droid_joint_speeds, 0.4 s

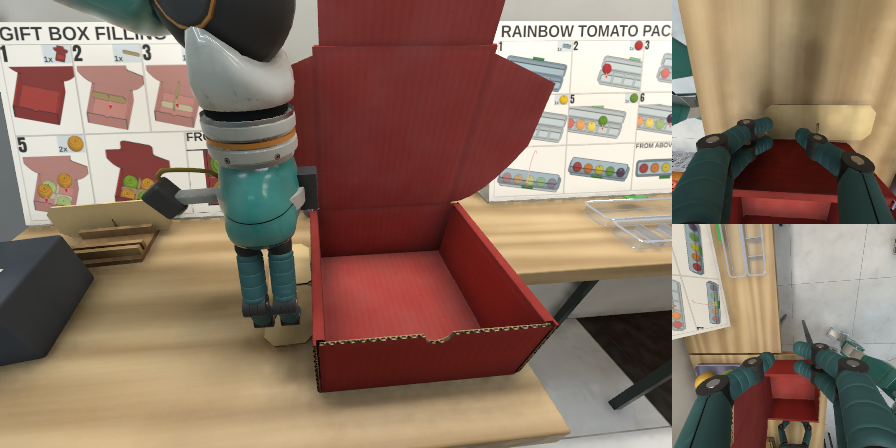R joints 92 63 -65 101 94 -90 -147, 496 -187 254, 9 5 -99, -90 -42 -10, 20, tips 0 -19 146, 12 18 147, -12 18 147. L joints 80 57 -86 124 -107 73 110, 340 143 50, -2 -2 -100, 91 41 -3, 24, tips 0 21 146, 12 -20 147, -12 -20 147. Torso joints 470. Base. Head 20 37. Camera 189 30 274, 75 27 -61, 34 -94 0

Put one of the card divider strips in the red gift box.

[0.00, 0.00, 0.00, 0.00, 0.00, 0.00, 0.00, 0.84, 0.000, 0.000, 0.000, 0.000, 0.000, 0.000, 0.000, 0.000, 0.000, -0.06, -0.06, -0.10, -0.09, -0.11, -0.09, 0.00, 0.81, 0.000, 0.000, 0.000, 0.000, 0.000, 0.000, 0.000, 0.000, 0.000, 0.000, 0.000, 0.000, 0.000, 0.00, 0.00]
